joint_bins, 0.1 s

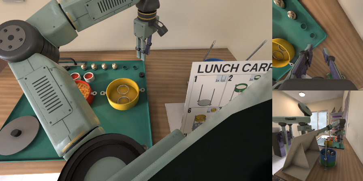R joints -13 109 73 102 67 101 70, 566 -310 103, 0 -1 -100, 26 -97 1, 33. Torso joints 619. Base. Head -33 55. Camera 217 -39 437, 48 -31 -82, -54 -84 0

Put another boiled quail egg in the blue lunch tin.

118 125 127 130 131 129 137 69 128 128 128 128 128 128
